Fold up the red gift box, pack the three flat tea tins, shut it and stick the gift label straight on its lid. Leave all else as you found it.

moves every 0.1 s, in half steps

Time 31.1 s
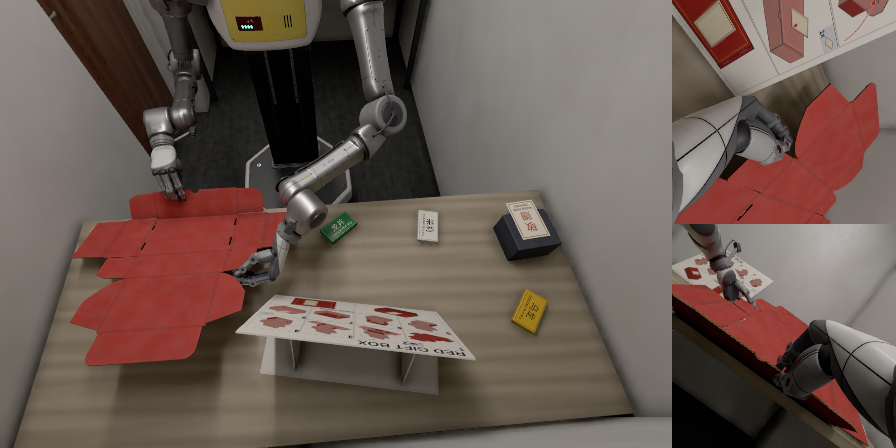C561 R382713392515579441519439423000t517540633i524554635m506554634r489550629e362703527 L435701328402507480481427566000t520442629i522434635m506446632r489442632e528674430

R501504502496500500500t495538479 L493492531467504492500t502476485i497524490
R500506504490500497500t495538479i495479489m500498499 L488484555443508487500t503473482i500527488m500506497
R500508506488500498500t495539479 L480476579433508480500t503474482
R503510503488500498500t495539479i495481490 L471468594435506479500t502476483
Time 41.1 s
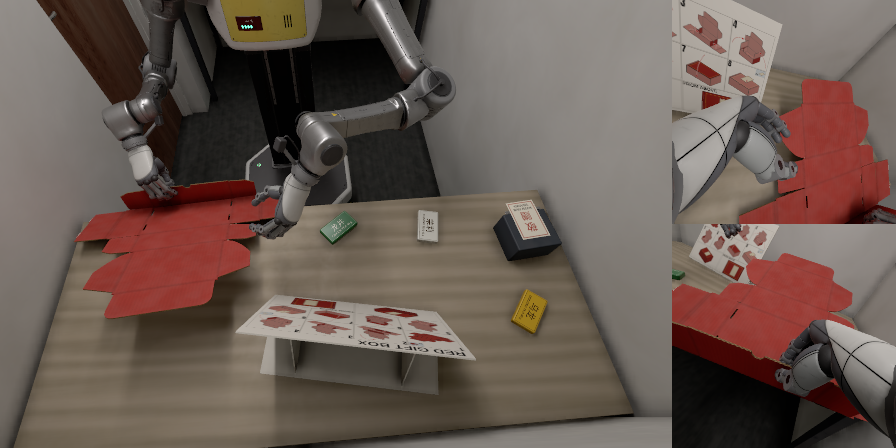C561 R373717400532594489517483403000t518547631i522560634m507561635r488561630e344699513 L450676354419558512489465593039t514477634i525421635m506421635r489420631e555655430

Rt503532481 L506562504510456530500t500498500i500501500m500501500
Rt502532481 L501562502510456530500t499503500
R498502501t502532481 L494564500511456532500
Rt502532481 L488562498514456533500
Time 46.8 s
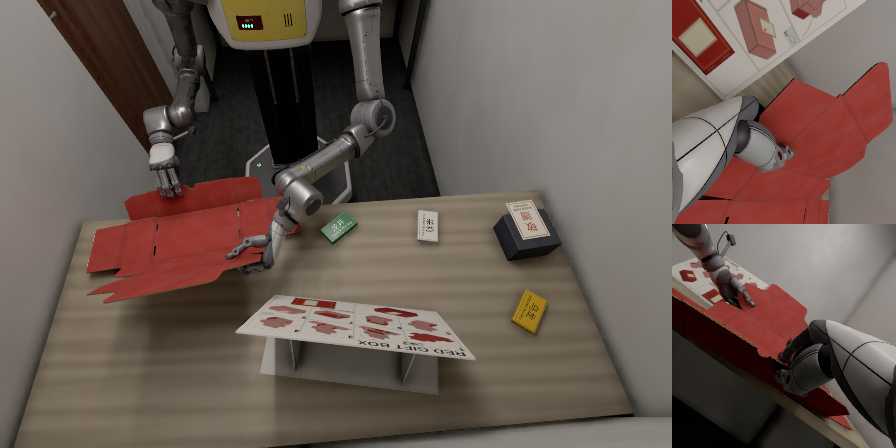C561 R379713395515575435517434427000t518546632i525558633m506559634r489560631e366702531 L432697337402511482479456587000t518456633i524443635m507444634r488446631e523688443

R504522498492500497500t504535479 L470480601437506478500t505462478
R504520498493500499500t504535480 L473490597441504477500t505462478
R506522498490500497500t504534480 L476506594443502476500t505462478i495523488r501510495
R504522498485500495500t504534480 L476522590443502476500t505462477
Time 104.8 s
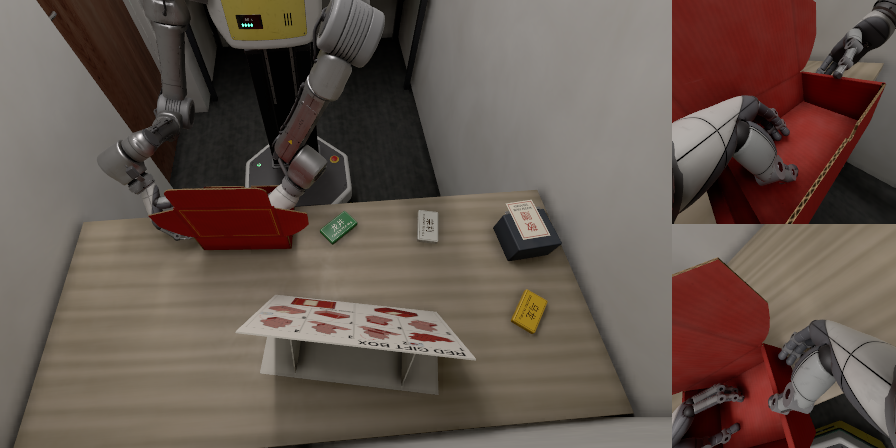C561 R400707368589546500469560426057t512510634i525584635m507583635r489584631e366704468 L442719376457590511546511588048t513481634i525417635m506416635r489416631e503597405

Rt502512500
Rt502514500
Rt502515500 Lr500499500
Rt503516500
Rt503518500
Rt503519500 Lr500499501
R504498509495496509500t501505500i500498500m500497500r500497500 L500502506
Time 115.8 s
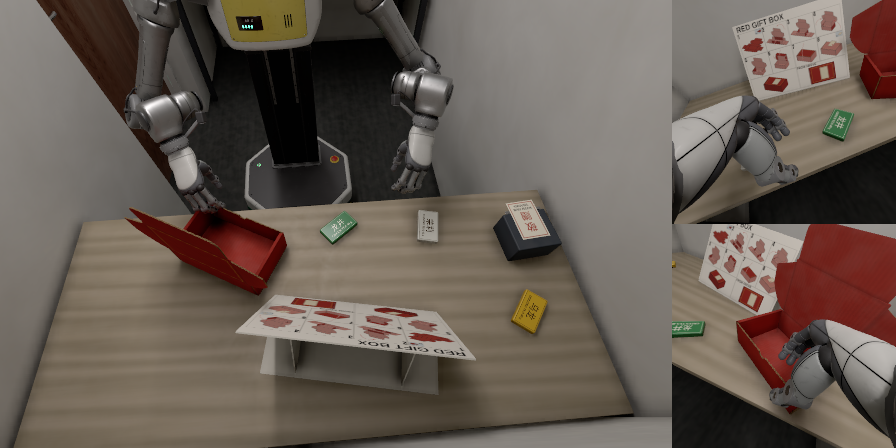C561 R418693380534594505513501401049t513519634i525584636m506583635r489584631e348694457 L537693394466594497492500600049t513482634i525417635m506416635r489416632e566690495

hold
L498498501
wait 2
R499496503 L499496503
R499486503e500488500 L499486503e499488498
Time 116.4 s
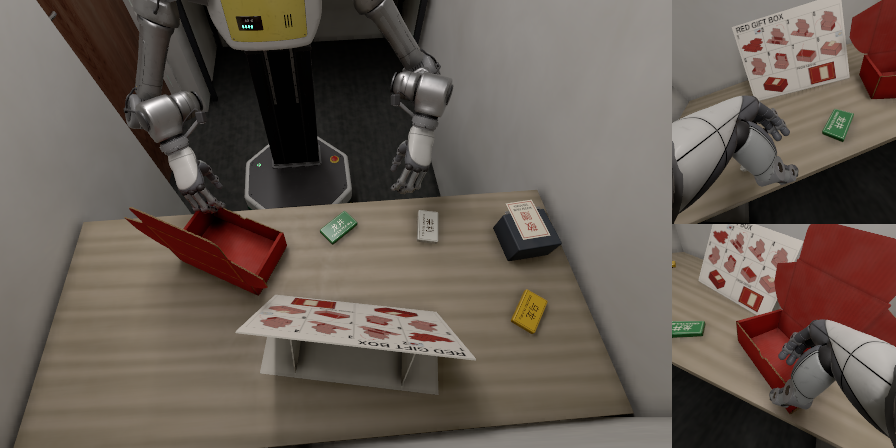C561 R418693380534594505513501401049t513519634i525584636m506583635r489584631e348694457 L537693393466594498492500600049t513482634i525417635m506416635r489416632e566690495

R499472503e500472500 L499470503e499472498
R499456503e499458498 L498456501e501458497
R499448503e500454494 L499446503e502454495
R498448501e500454494 L499446503e502454495
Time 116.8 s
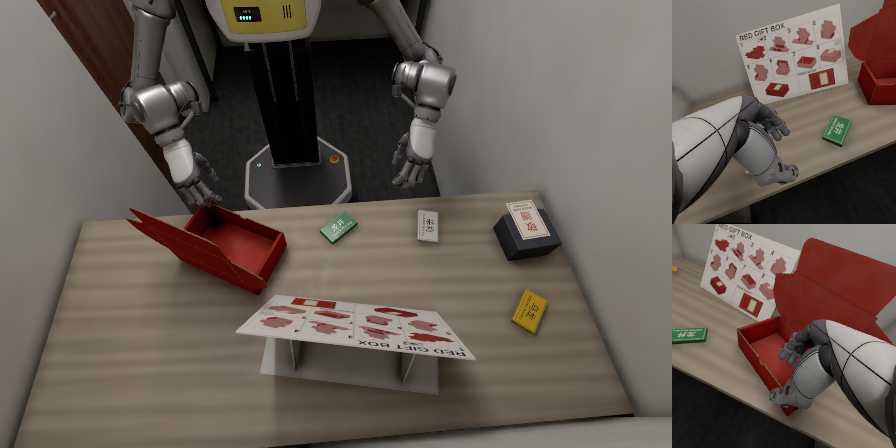C561 R418684380534594505514501401049t513518634i525584636m506583635r489584631e348686457 L537684393466594497492500600049t513482634i525417635m506416635r489416632e567682495

R498452501e500456496 L498452501e500456496
R499454503e501456497 L498454501e501456497
R499456503e502458499 L499456503e499458498
R499458503e500458500 L499458503e499458498
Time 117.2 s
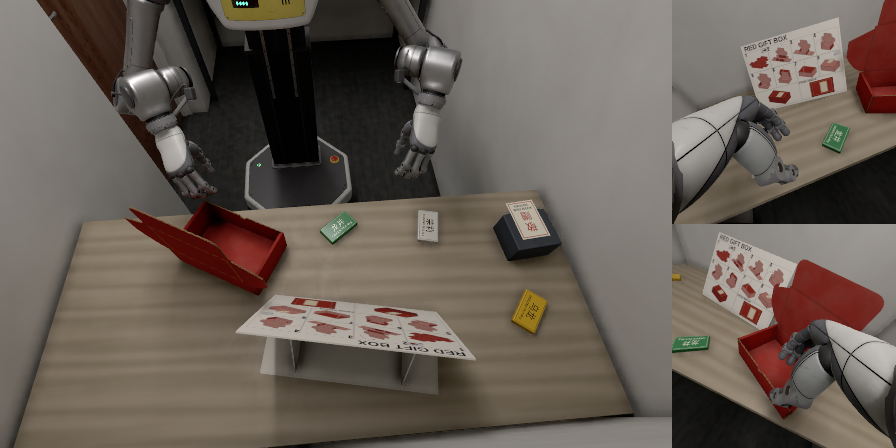C561 R418676380534594505513501401049t513518634i525584636m506583635r489584631e348677457 L537676393466594497492500600049t513482634i525417635m506416635r489416632e567673494

R499458503e500458500 L499458503e497458499
R499464503e502460504 L499464503e496460502
R500476500e500468506 L499476503e495468504
hold
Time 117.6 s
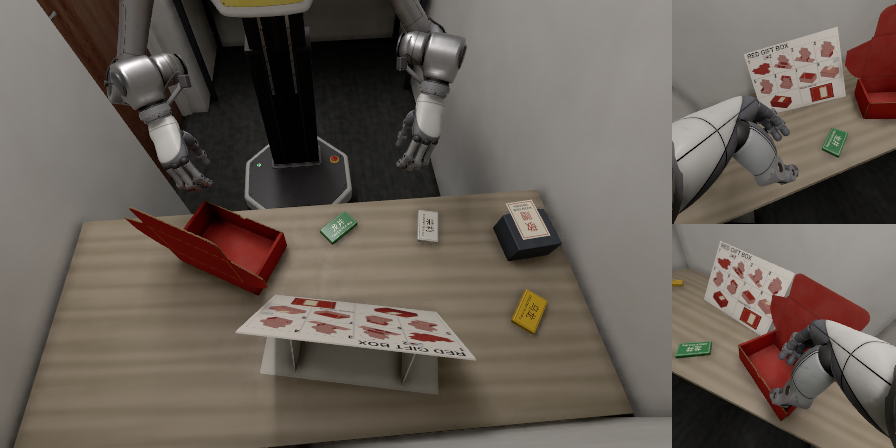C561 R418668380534594505513501401049t513518634i525584636m506583635r489584631e348669457 L537667393466594498492500600049t513482634i525417635m506416635r489416632e566665495

hold
R499498503 L500498500
hold
hold
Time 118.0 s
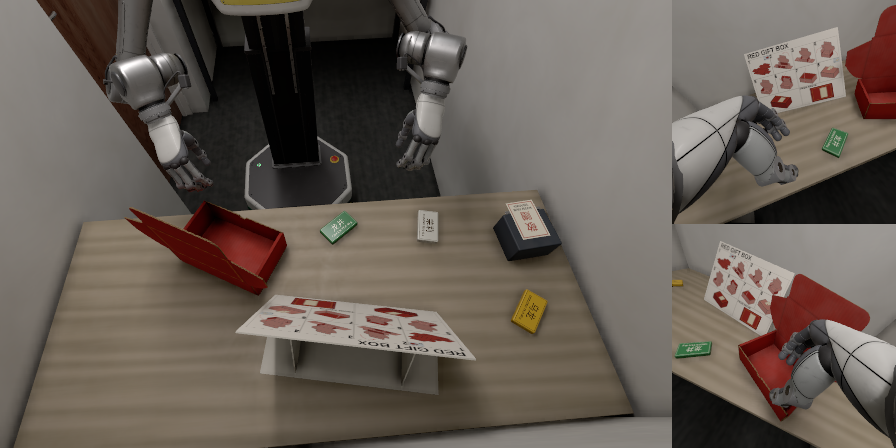C561 R418668380534594505513501401049t513518634i525584636m506583635r489584631e348669458 L537668393466594498492500600049t513482634i525417635m506416635r489416632e566665495

B501501498
B503504489
B506509474
L500498500 B509514459
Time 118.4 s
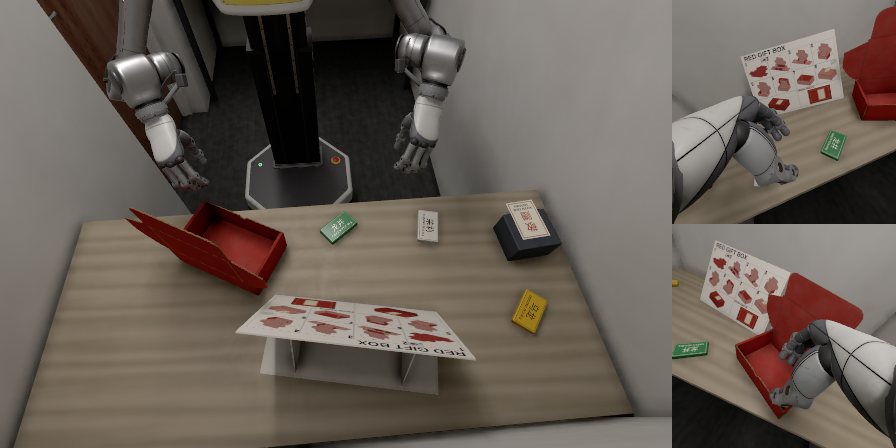C561 R415667380534594504510501401049t513518634i525584636m506583635r489584631e348669460 L534667389466594499495500600049t513482634i525417635m506416635r489416632e567665490

B512518447
B515521437
B517524430
B518525426
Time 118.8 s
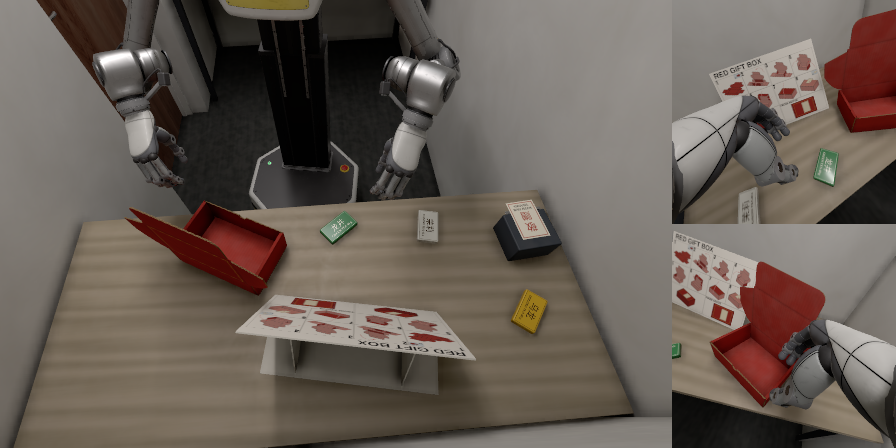C561 R402667381534594499495501400049t513518634i525584636m506583635r489584631e348669473 L522667373466594504511500599049t513482634i525417635m506416635r489416632e569665463

B518524427
B517523432
B514520440
B512517449
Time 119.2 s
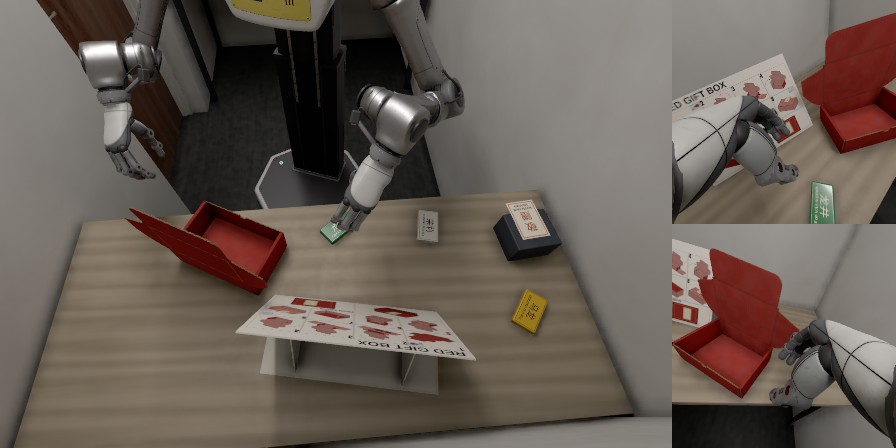C561 R384668387533594491472501404049t513518634i525584636m506583635r489584631e351669487 L498667352468594512533499594049t513482634i525417635m506416635r489416632e566665433

B509513462
B505508478
hold
hold
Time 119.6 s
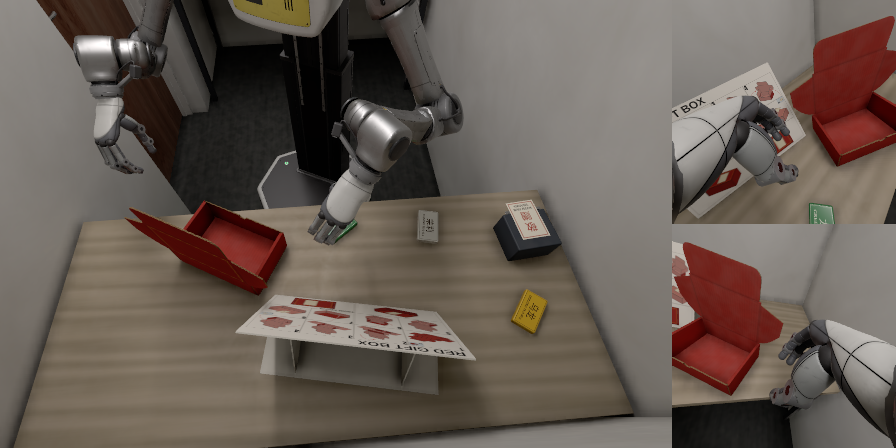C561 R378668390532594489465501406049t513518634i525584636m506583635r489584631e353669492 L489667346469594514540499592049t513482634i525417635m506416635r489416632e563665422

hold
hold
hold
hold
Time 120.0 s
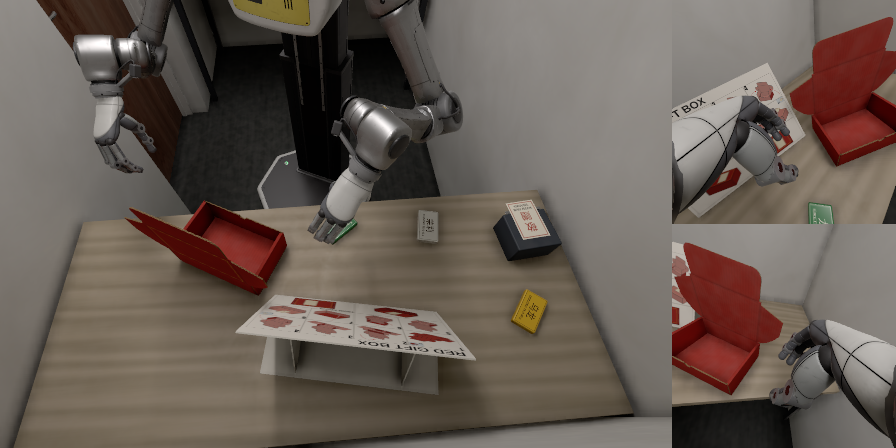C561 R378667390532594489465501406049t513518634i525584636m506583635r489584631e353669492 L489667347469594514540500592049t513482634i525417635m506416635r489416632e563665422

hold
hold
L509532537497478488500t500501500i500498500m500499500r500499500
L518566570497456477500t500502500m500498500r500498500
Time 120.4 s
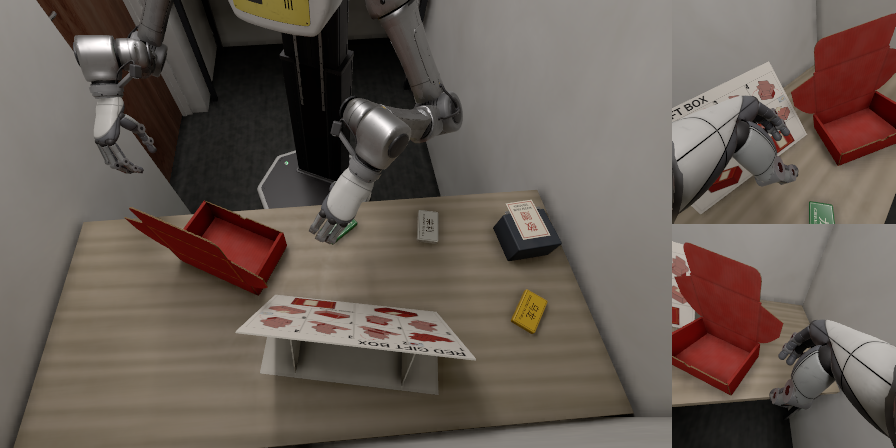C561 R378667390532594489465501406049t513518634i525584636m506583635r489584631e353669492 L490668347469594513538500592049t513482634i525417635m506416635r489416632e563666425

L519574585496446474500t499505500i500495500m500495500r500495500
L518570581497444476500t500502500i500499500m500499500r500499500
L515566569497442477500t499504500i500496500m500497500r500497500
L513558558500442478500t500501500i500499500m500499500r500499500
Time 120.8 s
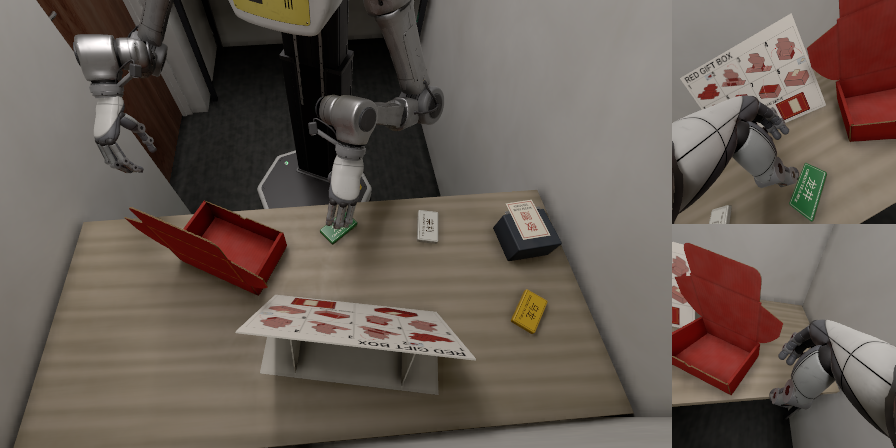C561 R378667390532594489465501406049t513518634i525584636m506583635r489584631e353669492 L495685364485599500494499600056t513486634i525413635m506413635r489412632e555676446

L508546542500442485500t499504500i500495500m500495500r500495500
L505536528500442489500t500501500i500499500m500499500r500499500
L504534516501442493500t499504500i500496500m500496500r500496500
L502536506501444497500t499506500i500494500m500494500r500494500
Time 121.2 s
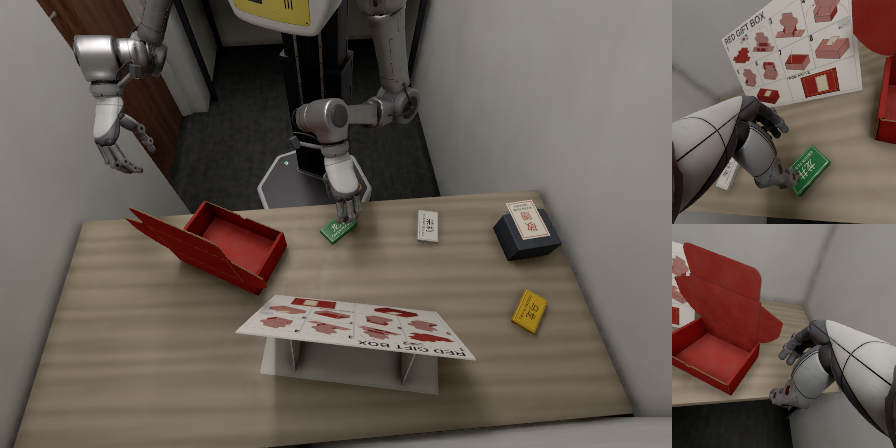C561 R378667390532594489465501406049t513518634i525584636m506583635r489584631e353669492 L496693370493600496459500591062t512488634i525410635m507410635r489409632e540683454

L501556502502454499500t499507500i500493500m500493500r500493500e448512515
L500572500502466499500e471506518
L503552501499482498500e486504514
L503520501
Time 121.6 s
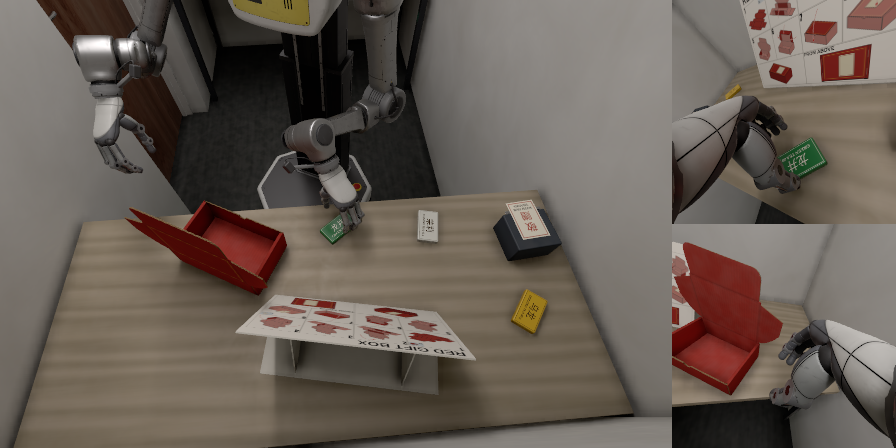C561 R378668390532594489465501406049t513518634i525584636m506583635r489584631e353669492 L497706370495600495433500574076t511495634i525403636m507403635r489402632e532684458

hold
L501498502
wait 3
L503500503
hold
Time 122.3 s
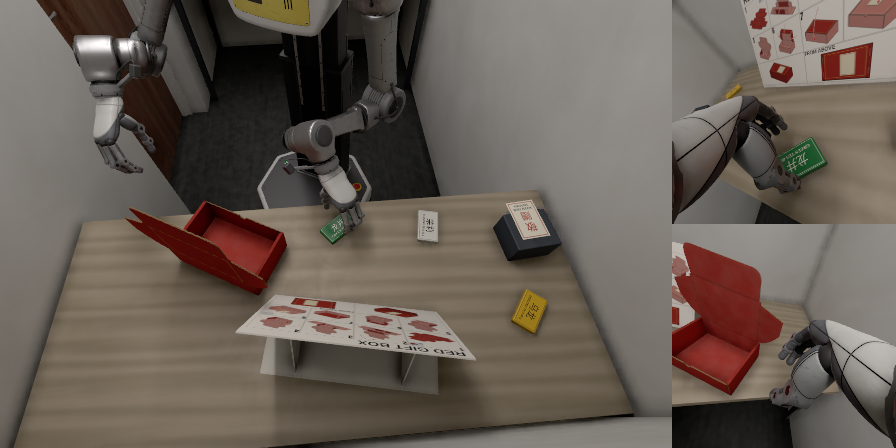C561 R378667390532594489465501406049t513518634i525584636m506583635r489584631e353669492 L497706370495600495433500574076t511495634i525403635m507403635r489402632e532684458

L503498501
hold
hold
L501518502501500502500
L500538500
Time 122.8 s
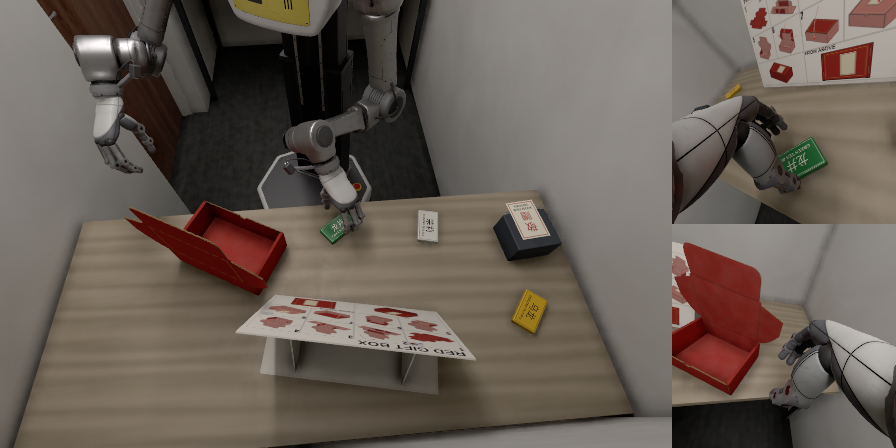C561 R378667390532594489465501406049t513518634i525584636m506583635r489584631e353669492 L497707370495600495433500574076t511495634i525403635m507403635r489402632e532684458

L500546500e518496501
L502544499t500498500i500501500m500502500r500501500e521496498
L503544501t500497500m500501500r500503500e512498502
L501542502t500491500i500504500m500502500e504500505
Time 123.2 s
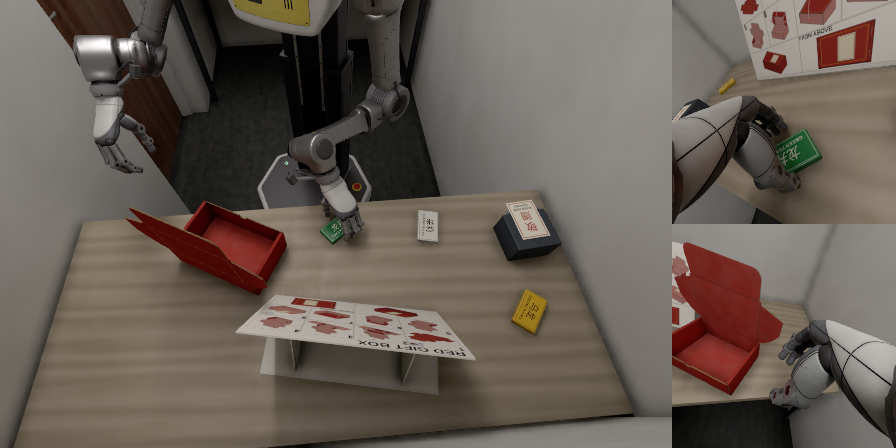C561 R378668390532594489465501406049t513518634i525584636m506583635r489584631e353669492 L497717369495600496433500574074t511494634i525403635m507404635r489403632e535684459

L501524502t500499500i500502500
L501508502
Lm500501500
Lt500498500i500501500m500502500r500501500
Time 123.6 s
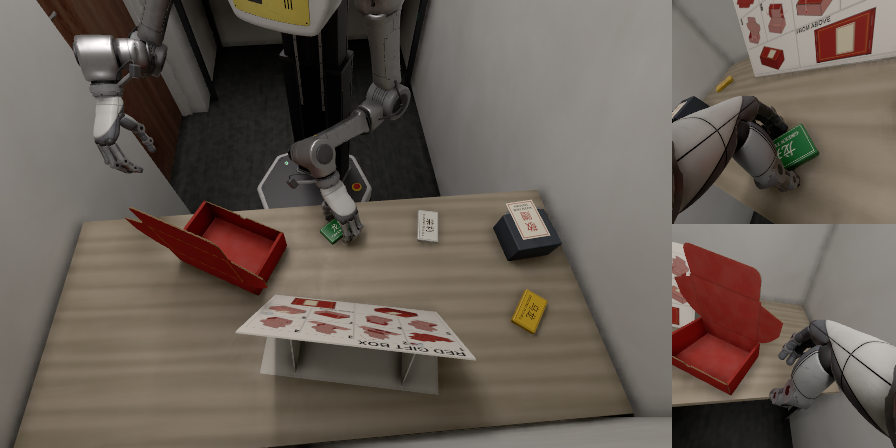C561 R378667390532594489465501406049t513518634i525584636m506583635r489584631e353669492 L497721369495600495433500574071t512492634i525405635m506404635r489405632e536684460

Lt501495500i500505500m500505500r500504500
L501500502r500504500
Lt501496500i500505500m500505500r500505500
Lt501496500i500505500m500505500r500505500
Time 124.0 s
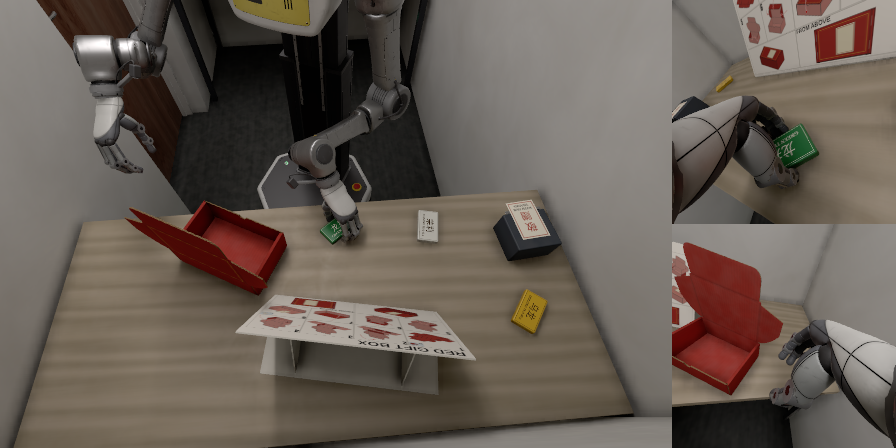C561 R378668390532594489465501406049t513518634i525584636m506583635r489584631e353669492 L497721369495600495433500574062t512487634i525410635m507408635r489409632e536684460

Lt501496500i500505500m500505500r500505500
Lt501496500i500505500m500505500r500505500
Lt500501500i500500499m500505500r500505500
Li500499500m500505500r500500499
